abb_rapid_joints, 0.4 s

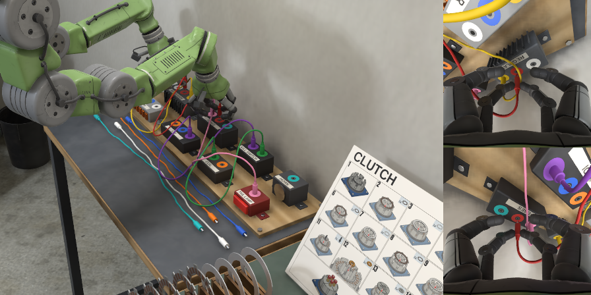R joints -21 8 50 38 31 -87 -81, 628 39 95, 33 23 -91, -60 80 -2, 36, tips 18 -26 131, 18 26 130, -18 12 144, -18 -11 144. L joints 15 4 51 43 49 -99 -112, 627 262 93, 34 -23 -91, 60 80 2, 36, tips 18 26 131, 18 -26 130, -18 -10 144, -18 12 145. Torso joints 783. Base. Camera -161 -1246 904, 45 72 -52, 85 -53 1
T_ROB_R: MoveAbsJ [-21.1,8.5,50.3,38.0,31.0,-87.3,-80.9], vmax, fine, tool0;
T_ROB_R: g_MoveTo 36.4;
T_ROB_R: Set_thumb [18.4,-26.3,130.7];
T_ROB_R: Set_index [18.4,26.1,130.3];
T_ROB_R: Set_middle [-18.4,11.7,144.4];
T_ROB_R: Set_ring [-18.4,-10.8,144.4];
T_ROB_L: MoveAbsJ [14.9,3.6,51.4,43.4,48.8,-99.3,-111.7], vmax, fine, tool0;
T_ROB_L: g_MoveTo 36.4;
T_ROB_L: Set_thumb [18.4,26.3,130.8];
T_ROB_L: Set_index [18.4,-26.1,130.1];
T_ROB_L: Set_middle [-18.4,-10.4,144.5];
T_ROB_L: Set_ring [-18.4,12.1,144.9];
Set_torso [783.0];
Set_base [0.0,0.0,0.0];

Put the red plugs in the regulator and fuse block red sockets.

T_ROB_R: MoveAbsJ [-21.2,9.2,48.8,37.4,30.5,-85.9,-81.6], vmax, fine, tool0;
T_ROB_R: Set_thumb [18.4,-25.6,129.9];
T_ROB_R: Set_index [18.4,26.0,131.3];
T_ROB_R: Set_middle [-19.4,-0.4,139.3];
T_ROB_R: Set_ring [-18.4,2.0,138.6];
T_ROB_L: MoveAbsJ [14.8,4.0,50.0,43.1,48.1,-97.5,-112.8], vmax, fine, tool0;
T_ROB_L: g_MoveTo 36.7;
T_ROB_L: Set_thumb [18.4,26.2,130.8];
T_ROB_L: Set_index [18.4,-26.3,130.2];
T_ROB_L: Set_middle [-19.4,1.1,139.7];
T_ROB_L: Set_ring [-21.4,0.1,139.9];
